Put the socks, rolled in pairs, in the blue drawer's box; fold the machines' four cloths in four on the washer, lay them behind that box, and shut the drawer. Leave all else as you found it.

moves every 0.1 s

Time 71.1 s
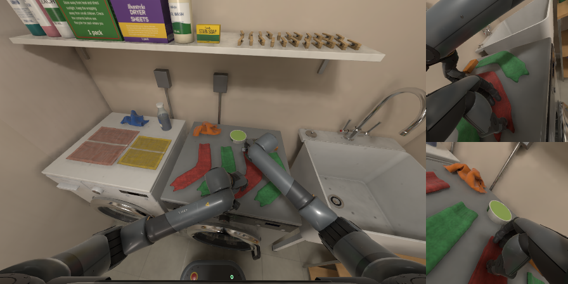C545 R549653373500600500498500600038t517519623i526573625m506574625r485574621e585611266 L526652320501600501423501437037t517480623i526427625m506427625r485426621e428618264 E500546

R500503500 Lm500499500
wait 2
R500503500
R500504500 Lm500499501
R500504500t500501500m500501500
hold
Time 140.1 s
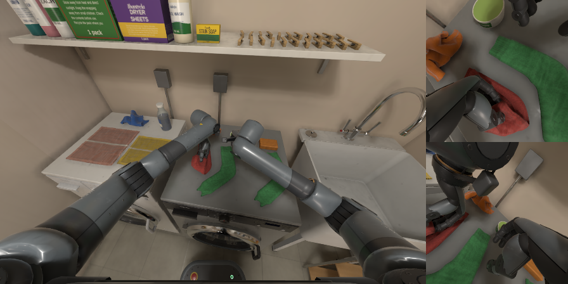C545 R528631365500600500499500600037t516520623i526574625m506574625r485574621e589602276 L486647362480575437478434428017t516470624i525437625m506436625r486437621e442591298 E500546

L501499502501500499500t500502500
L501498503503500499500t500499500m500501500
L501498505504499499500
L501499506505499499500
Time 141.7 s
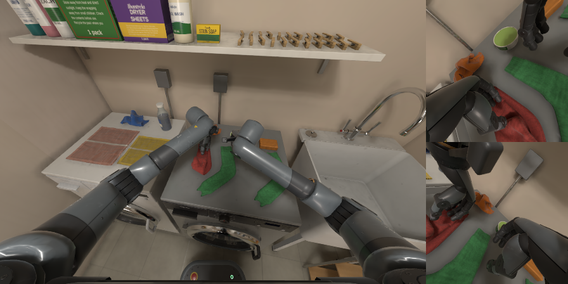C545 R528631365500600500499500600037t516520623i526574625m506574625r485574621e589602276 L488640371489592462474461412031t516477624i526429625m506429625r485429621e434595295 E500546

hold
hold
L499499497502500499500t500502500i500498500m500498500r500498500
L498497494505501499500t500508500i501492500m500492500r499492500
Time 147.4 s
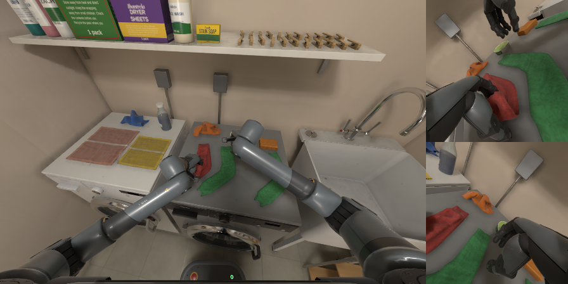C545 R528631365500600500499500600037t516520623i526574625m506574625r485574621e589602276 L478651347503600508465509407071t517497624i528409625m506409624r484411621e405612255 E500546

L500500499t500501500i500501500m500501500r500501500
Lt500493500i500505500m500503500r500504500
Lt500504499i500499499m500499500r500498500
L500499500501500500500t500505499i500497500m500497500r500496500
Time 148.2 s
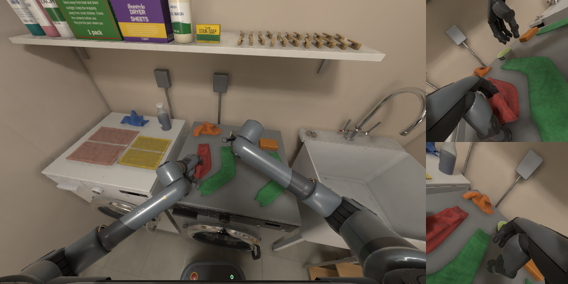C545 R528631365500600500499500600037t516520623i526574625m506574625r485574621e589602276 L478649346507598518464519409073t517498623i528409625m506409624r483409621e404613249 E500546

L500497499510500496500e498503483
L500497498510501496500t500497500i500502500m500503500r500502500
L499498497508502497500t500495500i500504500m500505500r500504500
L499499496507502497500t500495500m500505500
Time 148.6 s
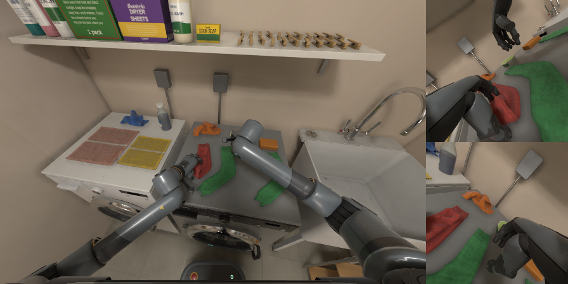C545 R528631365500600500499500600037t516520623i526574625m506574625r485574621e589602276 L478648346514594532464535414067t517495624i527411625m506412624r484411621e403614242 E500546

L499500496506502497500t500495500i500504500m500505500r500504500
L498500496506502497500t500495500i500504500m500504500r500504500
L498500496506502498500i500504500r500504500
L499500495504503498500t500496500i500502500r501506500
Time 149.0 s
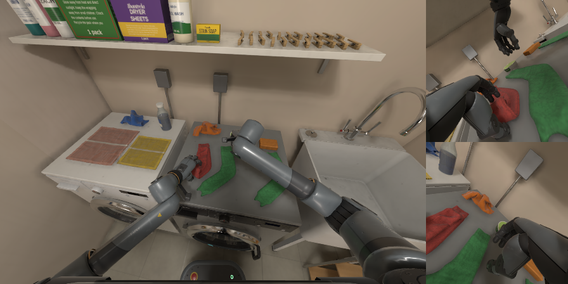C545 R528631365500600500499500600037t516520623i526574625m506574625r485574621e589602276 L477648344518590540462544419057t517490624i527416625m506416625r484416621e404615236 E500546

L500502498499502500500t501485499i499508500m500505500r501506500
L500504500493501504500t500496500i500504500r500504500
L501505501490501505500i500504500
L501505501489501505500
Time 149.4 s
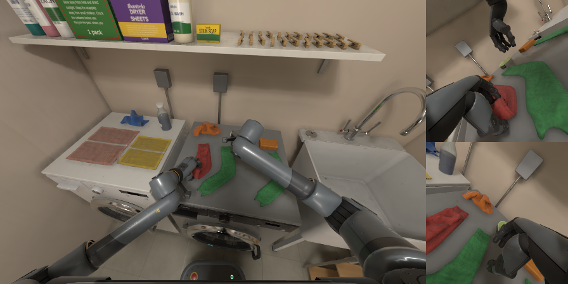C545 R528631365500600500499500600037t516520623i526574625m506574625r485574621e589602276 L477649344515594530459534415046t517484623i527421625m506421625r485420621e401612240 E500546

L501504501489501505500
L500505501490501505500
L500504500494501503500
Lt500504501
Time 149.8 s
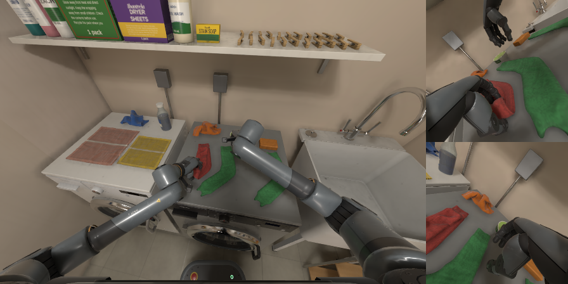C545 R527631365500600500499500600037t516520623i526574625m506574625r485574621e589602276 L477650344510598519456522413044t517482623i526421625m506421625r485421621e398609249 E500546

hold
Lt499506501
Lt500503500i500503500m500502500r500503500
L500503501t500498500m500501500r501507500
L501503502t500492499i500505500m500503500
L501503502501500499500t501484497i499508498m500504499
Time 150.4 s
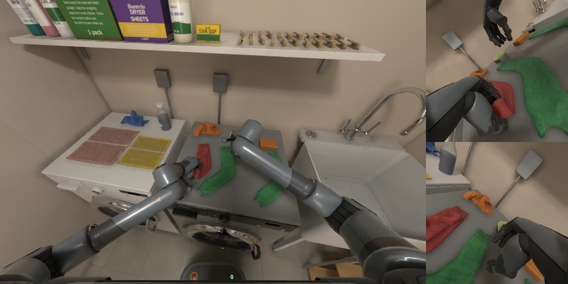C545 R528631365500600500499500600037t516520623i526574625m506574625r485574621e589602277 L478650344510598519456521413041t517481624i526424625m506422625r485426621e399608251 E500546

L501503503502500499500t502476494i499513497m500507498r500503500
Lt502478494i499514497m500509498r500504500
L501500502502499499500m500508499r500505500
L501500502t500494499m500506500r500505500
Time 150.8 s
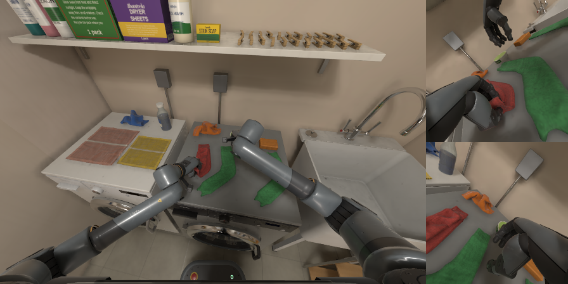C545 R528631365500600500499500600037t516520623i526574625m506574625r485574621e589602276 L478651345511597521457524413008t519458619i525436623m506431623r485430621e399609249 E500546

L501501502502500499500t500498500m500504500r500505500
L501501502t500500501i500504500r500504500
L501501502501500499500t500499500i500504500m500503500r500504500
L501501502502500499500m500503500
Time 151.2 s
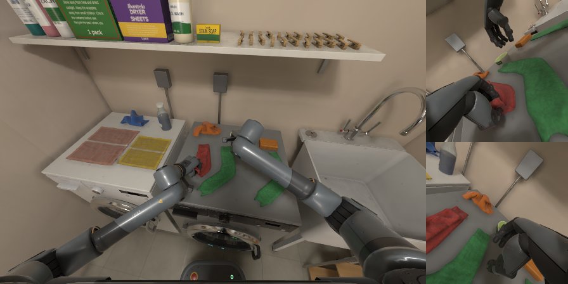C545 R528631365500600500499500600037t516520623i526574625m506574625r485574621e589602276 L479651346512596523457526414008t519460620i525437623m506434623r486435621e400610249 E500546

L501501502502500499500t500495499i500505499m500504500r500503499
L501501502502500499500t500491497i499508498m500505499
L501502502503500499500t501487495i499510497m500506498r500502500
L501502502503500499500t501483493i499513496m500507498r500502500
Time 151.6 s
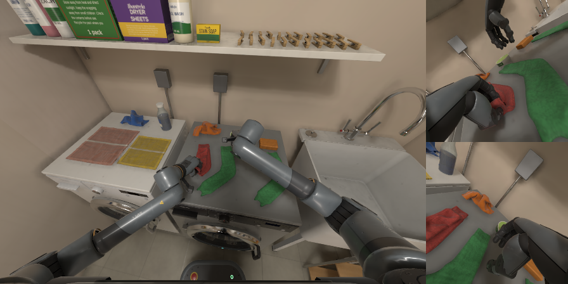C545 R528631365500600500499500600037t516520623i526574625m506574625r485574621e589602276 L479651347514595527457530415005t519459620i525438624m506436623r486438621e401611247 E500546

L500501502503500498500t502481492i499515495m500508498r500502500
L500501502504500497500t502479490i499516494r500502500
L501502502505500497500t502478490i499518494m500509497r500502500
L501502502506500497500t502478489i498519493r500503500
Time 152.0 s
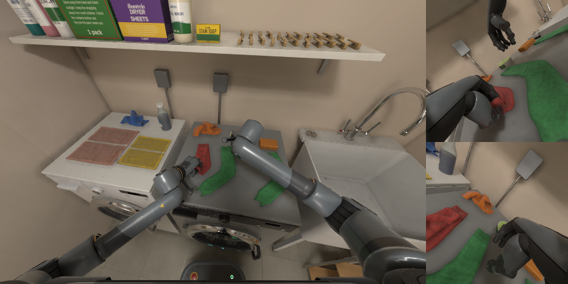C545 R528631365500600500499500600037t516520623i526574625m506574625r485574621e589602276 L480651348517593533458537417004t519457620i525437624m506437624r486440621e403613244 E500546

L500502501506500497500
L500502500504500498500t502478489m500510497r500502500
Lm500510496
L500501501i498520492
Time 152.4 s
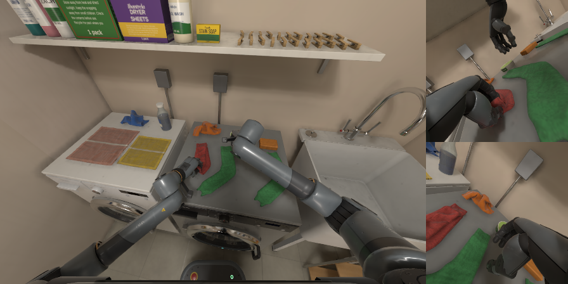C545 R528631365500600500499500600037t516520623i526574625m506574625r485574621e589602276 L480651348520590538459543419003t519457620i525437625m506438624r486442621e405615240 E500546

Lt502477489m500510496r500502500
hold
Li498521492
Lt502477488
Lm500511496
L500501501499500501500
L500497502495499503500
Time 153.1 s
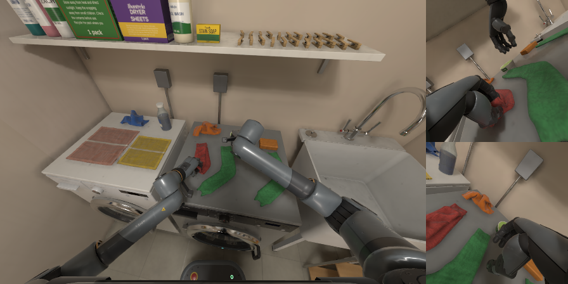C545 R528631365500600500499500600037t516520623i526574625m506574625r485574621e589602276 L480651348519591537459541419003t519457620i525436625m506438625r487443621e405615241 E500546

L501493504491499504500e489488526
L502491504489499505500e489485531
L502489504488499506500t502476488
L503489506488498506500i498522492r500501500
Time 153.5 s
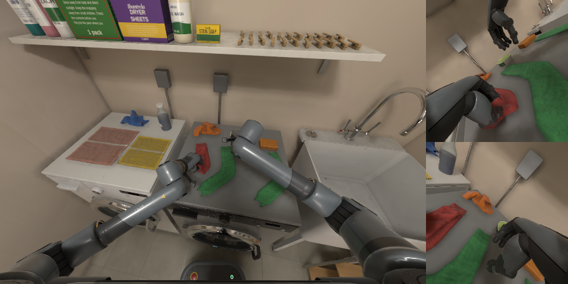C545 R528631365500600500499500600037t516520623i526574625m506574625r485574621e589602276 L480648349512596524458526413003t519457621i525437625m506438625r487443621e401610252 E500546

L504489507488498505500
L504489508488498505500m500511495r500502500
L504489509488498506500t503474487
L504490509488497506500
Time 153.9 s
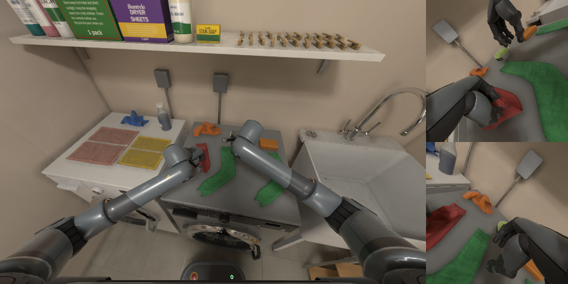C545 R528631365500600500499500600037t516520623i526574625m506574625r485574621e589602276 L482643353502600504461504408003t519458621i525438625m506439624r487445621e404606266 E500546

L504491508489497505500
L503494505493499503500i498522491
L501497502
hold
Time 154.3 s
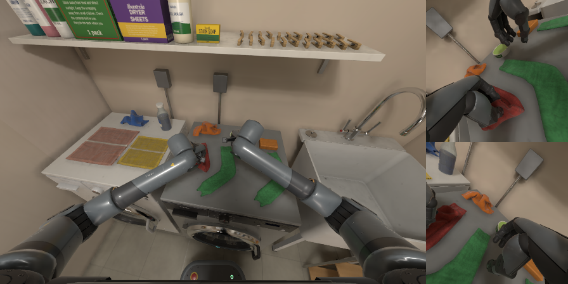C545 R527631365500600500499500600037t516520623i526574625m506574625r485574621e589602276 L483641354498600495462495408003t519458622i525438625m506439624r487445621e408604273 E500546

Lt503473486
hold
Lm500511495
L501500502498499501500
L502500505494497502500
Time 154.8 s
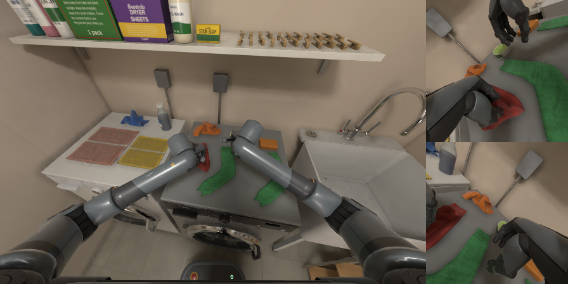C545 R528631365500600500499500600037t516520623i526574625m506574625r485574621e589602276 L483641354498600494463494407003t519458622i525438625m506439624r487445621e408604274 E500546

L503499508491495503500
L504499509491494503500
L504500510491495503500
L503500510490495503500
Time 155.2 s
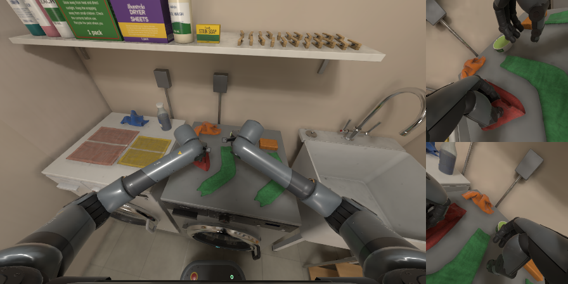C545 R528631365500600500499500600037t516520623i526574625m506574625r485574621e589602276 L484641358494598480471479407003t518458622i525438625m506440624r487445621e415601282 E500546

L502500509490495503500m500511496
L502502509491495503500
L502503510491495503500r500501499
L502503510490495502500
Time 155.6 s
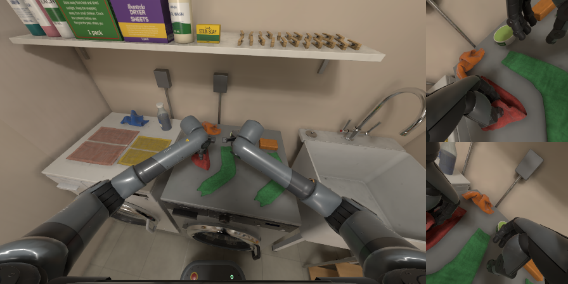C545 R528631365500600500499500600037t516520623i526574625m506574625r485574621e589602276 L485642362492593465479464409003t518459622i525439625m506440625r487445621e423598289 E500546

L502503509490495502500
L501503508491495502500t503472485r500501500
L501503507491495502500
L500504506492496501500
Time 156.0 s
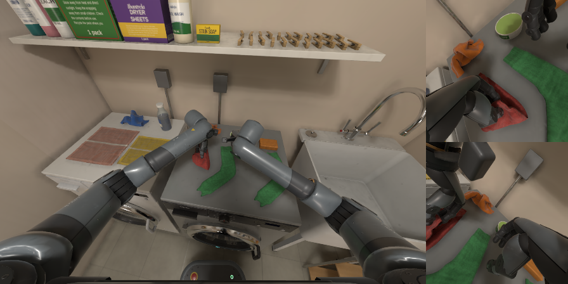C545 R528631365500600500499500600037t516520623i526574625m506574625r485574621e589602276 L485643365493587451488450414003t518459622i525439625m506440625r487446621e431594295 E500546

L500504505493496501500
L499504504493496501500
L500504503494497501500
L500504502494497501500
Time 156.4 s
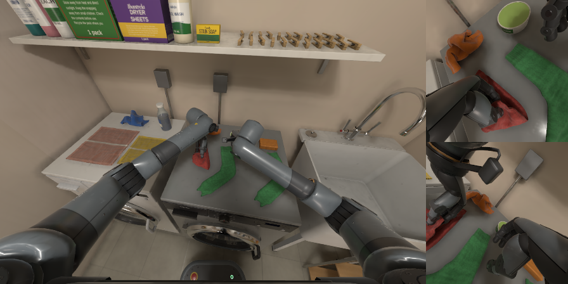C545 R528631365500600500499500600037t516520623i526574625m506574625r485574621e589602276 L485645366495581441493441419003t518459622i525439625m506440625r487446621e437591298 E500546

L500504500495497500500
L500503499497498500500
L499503498497499500500
L499503497498499500500
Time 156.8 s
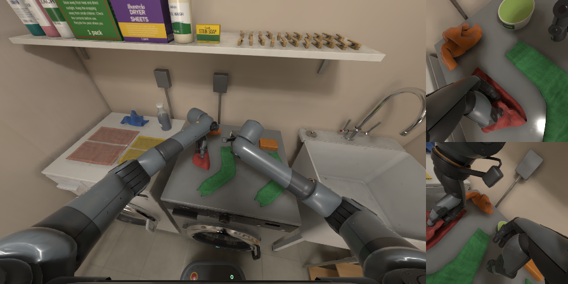C545 R528631365500600500499500600037t516520623i526574625m506574625r485574621e589602276 L486646366496577437495437423003t518459622i525439625m506440625r487446621e440589299 E500546

L500503496498498500500t504471485
L499503496
L499502497499499500500i498521492
Lm500511495
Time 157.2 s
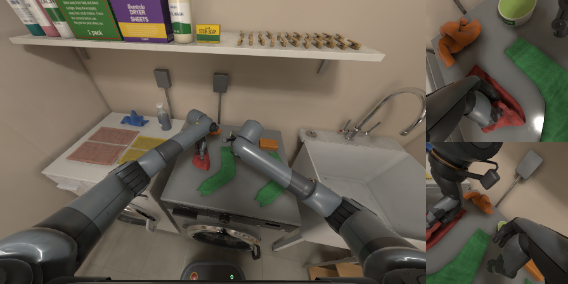C545 R528631365500600500499500600037t516520623i526574625m506574625r485574621e589602276 L485648364498576434497434425003t518459622i525440625m506440625r487446621e440590299 E500546

hold
Lt504470485i498521491r500501500
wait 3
L500499500t503473487i498519493m500509496r500499500
L500499501t501487494i499510496m500503498r500495500
L500498501t500505500i500499499m500497500r499492500
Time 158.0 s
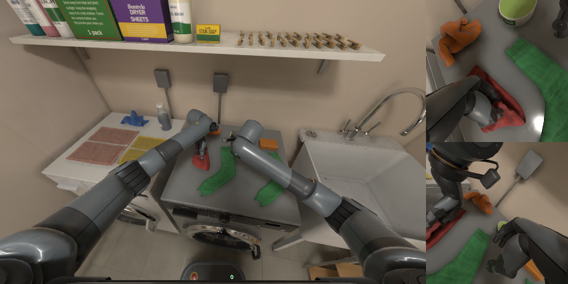C545 R528631365500600500499500600037t516520623i526574625m506574625r485574621e589602276 L485647364498575434497434425004t518461623i525440625m506440625r487444621e440590299 E500546

L501498501t499511501i500495500m500494500r499490500
Lt499512501i501494500r499492500
L500499501t499511501m500496500
L499499502t500504500i500499500m500499500
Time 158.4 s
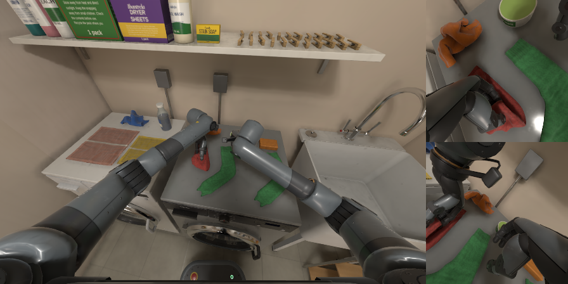C545 R528631365500600500499500600037t516520623i526574625m506574625r485574621e589602276 L485647365498575434497434425020t517472623i525435625m506435625r486435621e441589299 E500546

L500498502502500500500t501500500
L500498503504500500500t500498500
L500498505505500500500
L500499506506500500500
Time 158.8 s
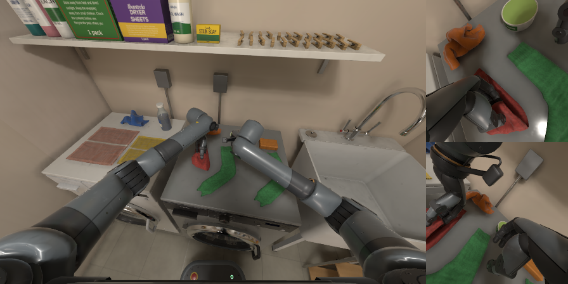C545 R528631365500600500499500600037t516520623i526574625m506574625r485574621e589602276 L485646367498579439497439421020t517472624i525435625m506435625r486435621e439590299 E500546

L500499506507500500500
L501498506507500500500
L500498506507500500500
L500498505507500499500
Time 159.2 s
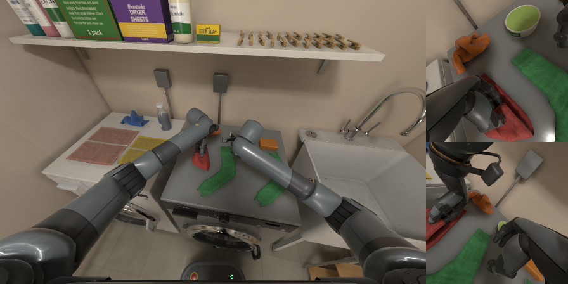C545 R528631365500600500499500600037t516520623i526574625m506574625r485574621e589602276 L485646370498585448497448415020t517472624i525435625m506435625r486435621e437591298 E500546

L500497505507500499500t500503500i500497500m500497500r500497500
L500495505507500500500t500505500i501494500m500495500r500495500
L500493504507500500500t500505500m500495500
L500492503506500500500i500497500r500497500
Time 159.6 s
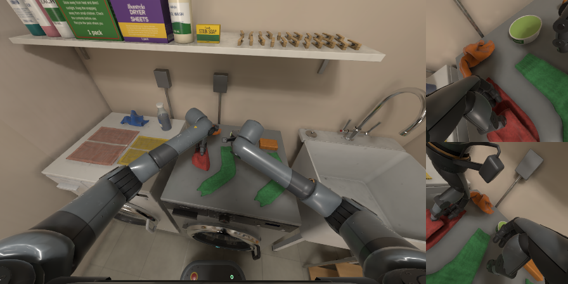C545 R528631365500600500499500600037t516520623i526574625m506574625r485574621e589602276 L485643372498590457497457410030t516476624i526430625m506430625r485430621e434593296 E500546

L500491502506500500500e490500499
L500490503507500500500
L500491503506500500500
L501494501503500499500
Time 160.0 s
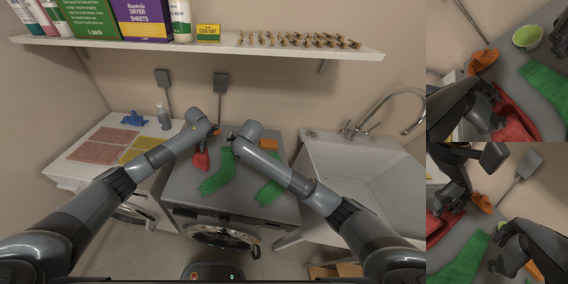C545 R528631365500600500499500600037t516520623i526574625m506574625r485574621e589602276 L486639374499594466497465406031t516477624i526429625m506429625r485429621e430593295 E500546

L500498500
hold
hold
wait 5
L500498498503501500500t500502500i500498500m500498500r500498500
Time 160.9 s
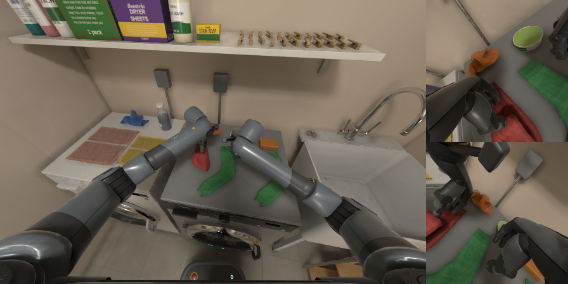C545 R528631365500600500499500600037t516520623i526574625m506574625r485574621e589602276 L486639374499594466497466406031t516477624i526429625m506429625r485429621e430593295 E500546

L499497496505501500500t500508500i501493500m500493500r499493500
L498497495505501500500t500513500i501488500m500488500r499488500
L499496495505501500500t500517500i502484500m500484500r499486500
L499496495505501500500t500518500i502483500m500482500r499484500
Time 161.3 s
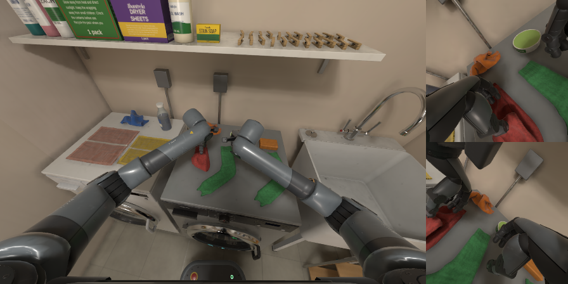C545 R528631365500600500499500600037t516520623i526574625m506574625r485574621e589602276 L485638372499596473495473404054t516488624i527418625m506418625r484418621e426595293 E500546

L500496495505501500500t500517500i502483500m500482500r499484500
L500497495505501499500t501517499i501486500m500482500r498481500
L499496495505502499500t501513498i501491499
L498496494505502500500i501493498m500493499r499491500
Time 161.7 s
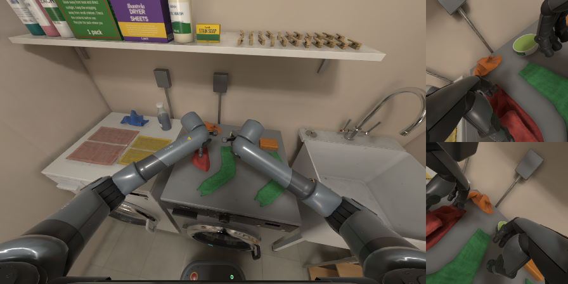C545 R528631365500600500499500600037t516520623i526574625m506574625r485574621e589602276 L485636370499598481493481402096t517509623i529398625m506396625r482397622e422597289 E500546

L499498494505501500500t500503499
L499500495505501500500m500499500
L500501494504501499500
L499502493504501499500
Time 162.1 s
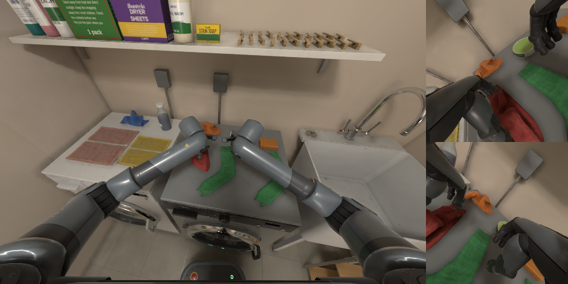C545 R528631365500600500499500600037t516520623i526574625m506574625r485574621e589602276 L485636369499599488491488401096t517512622i529399625m506394624r482393621e418599286 E500546

L499504493505501500500
L499504494505501500500
L499504493505501499500
L499503493505501499500
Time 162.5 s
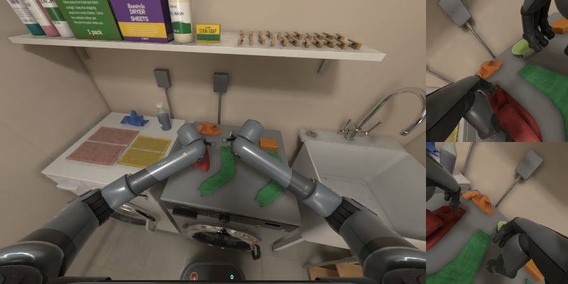C545 R528631365500600500499500600037t516520623i526574625m506574625r485574621e589602276 L484637366500600496489496401096t517512622i529399625m506394625r482393621e415601282 E500546

L499503493504501500500
L499503494504501499500
L499504494505501499500
L499504494505501500500
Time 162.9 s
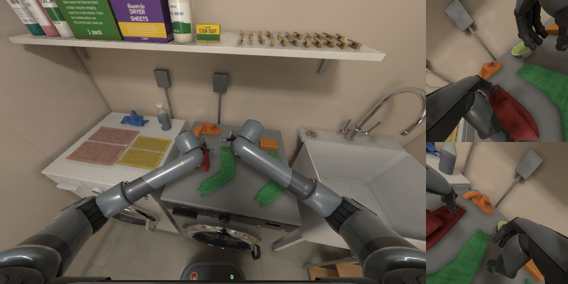C545 R528631365500600500499500600037t516520623i526574625m506574625r485574621e589602276 L484639363501600503488503401096t517512622i529399625m506394625r482393621e412604277 E500546

L499503493505501500500
L499504494504501499500
L499505495503500499500
L500506496502500500500
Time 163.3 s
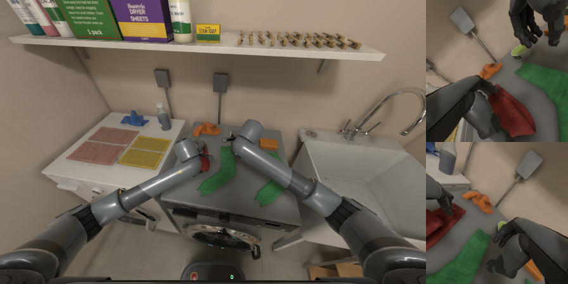C545 R528631365500600500499500600037t516520623i526574625m506574625r485574621e589602276 L483641361502600509487510401096t517512622i529398625m506394625r482393621e410605274 E500546

L500507497502500500500
L500508499
L500509500
L500508500
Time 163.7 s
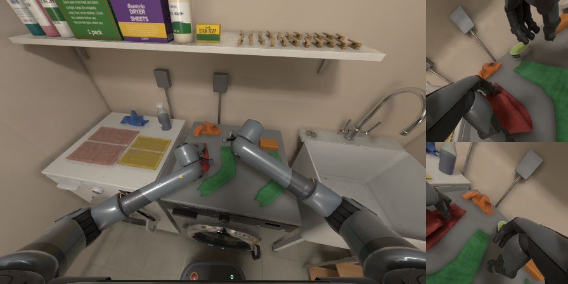C545 R528631365500600500499500600037t516520623i526574625m506574625r485574621e589602276 L483644360502599511487511402096t517512622i529398625m506394625r482393621e410607272 E500546

L500508500
L500508500e499499500
L500507500
L500506499
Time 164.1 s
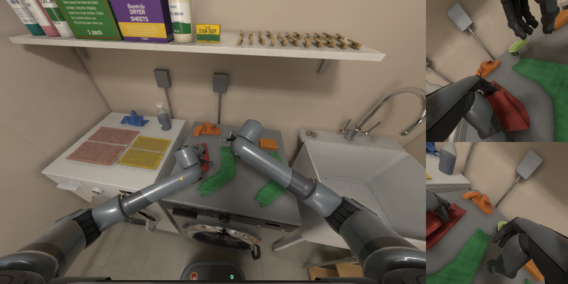C545 R528631365500600500499500600037t516520623i526574625m506574625r485574621e589602276 L483648360502599511487511402096t517512622i529398625m506394625r482393621e410607271 E500546

L500505498t500498501i500498500m500502500r500502500
L500503498
L499502497t500497501i500499500m500503500r500504500
L499502496
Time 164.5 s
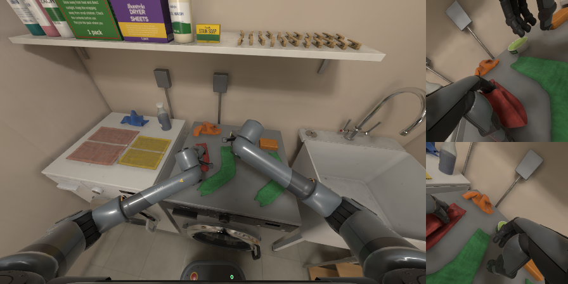C545 R528631365500600500499500600037t516520623i526574625m506574625r485574621e589602276 L483649359502599511487511402096t517511623i529397624m506395625r482395622e410607270 E500546

L499501495501500500500t500497501i500503501m500502500r500501499
L499500495t500497501m500501500r500502499
L500500495t500491502i500505501m500503500r501506500
L500500495t499497500i500502499m500504500r500503500
